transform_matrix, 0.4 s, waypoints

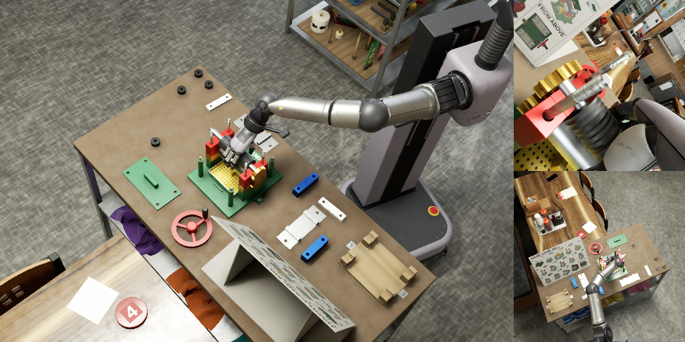R -48 -725 119, -4 -1 -100, 33 -94 0, 66, tips 13 0 104, 18 78 105, 3 79 106, -11 79 102. Base. Camera 876 -1190 1646, -48 27 -84, 41 91 6
matrix: 0.943 0.331 -0.040 -0.048 0.331 -0.944 -0.012 -0.725 -0.042 -0.002 -0.999 0.119; gripper: 0.066; thumb: 0.013 0.000 0.104; index: 0.018 0.078 0.105; middle: 0.003 0.079 0.106; ring: -0.011 0.079 0.102
base: 0.000 0.000 0.000

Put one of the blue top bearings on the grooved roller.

matrix: 0.934 0.355 -0.039 -0.047 0.355 -0.935 -0.011 -0.725 -0.040 -0.003 -0.999 0.168; gripper: 0.052; thumb: 0.013 0.007 0.104; index: 0.018 0.072 0.105; middle: 0.003 0.071 0.105; ring: -0.011 0.074 0.102
